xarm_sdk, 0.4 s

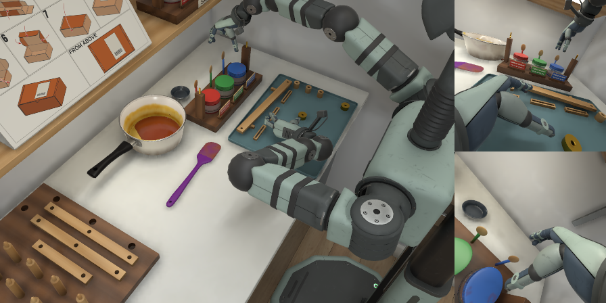R 720 -291 147, -1 0 -100, 100 0 -1, 81, tips 12 -10 103, 19 88 105, 5 83 106, -8 34 55. L 428 -183 50, 38 -83 -40, -91 -42 -1, 79, tips 12 7 104, 19 -82 106, 6 -86 105, -8 -34 55. Base. Camera 117 731 971, 32 -57 -76, -85 -52 3
right.set_servo_cartesian([720.3, -290.6, 147.4, -179.6, 0.2, 90.1])
right.set_gripper_position(850)
right.move_thumb(12.4, -9.7, 103.3)
right.move_index(19.3, 88.1, 104.6)
right.move_middle(4.5, 83.2, 105.5)
right.move_ring(-8.4, 34.2, 55.1)
left.set_servo_cartesian([428.3, -183.4, 50.0, -178.8, -66.5, -66.6])
left.set_gripper_position(829)
left.move_thumb(12.4, 7.2, 104.3)
left.move_index(19.4, -82.1, 106.4)
left.move_middle(5.7, -86.0, 105.0)
left.move_ring(-8.4, -33.8, 55.5)
base.move(0.0, 0.0, 0.0)

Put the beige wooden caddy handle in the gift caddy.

right.set_servo_cartesian([717.2, -289.2, 147.3, -179.6, 0.2, 90.1])
right.move_thumb(12.5, -8.7, 104.1)
right.move_index(19.8, 84.3, 105.2)
right.move_middle(5.4, 85.7, 105.7)
right.move_ring(-8.4, 34.2, 55.2)
left.set_servo_cartesian([428.5, -183.5, 49.9, -178.9, -66.5, -66.4])
left.set_gripper_position(835)
left.move_thumb(12.5, 7.2, 104.5)
left.move_index(19.8, -85.6, 104.9)
left.move_middle(5.7, -86.0, 104.9)
left.move_ring(-8.4, -33.8, 54.8)
base.move(0.0, 0.1, 0.0)
